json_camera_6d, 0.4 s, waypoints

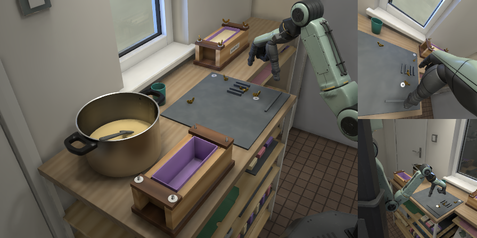R 297 -177 1154, 5 80 60, -52 -49 70, 78, tips 19 -10 148, 20 122 149, 8 52 89, -14 49 80. Base. Camera 703, -4 -80 -60
{"arm": {"position": [0.297, -0.177, 1.154], "rotation": [-0.852, 0.344, -0.395, -0.522, -0.493, 0.696], "gripper": 0.078, "thumb": [0.019, -0.010, 0.148], "index": [0.020, 0.122, 0.149], "middle": [0.008, 0.052, 0.089], "ring": [-0.014, 0.049, 0.080]}, "base": [0.000, 0.000, 0.000]}

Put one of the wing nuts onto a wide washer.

{"arm": {"position": [0.298, -0.175, 1.163], "rotation": [-0.852, 0.342, -0.396, -0.521, -0.490, 0.698], "gripper": 0.078, "thumb": [0.020, -0.008, 0.149], "index": [0.020, 0.120, 0.150], "middle": [0.008, 0.052, 0.089], "ring": [-0.014, 0.049, 0.080]}, "base": [0.000, 0.000, 0.000]}
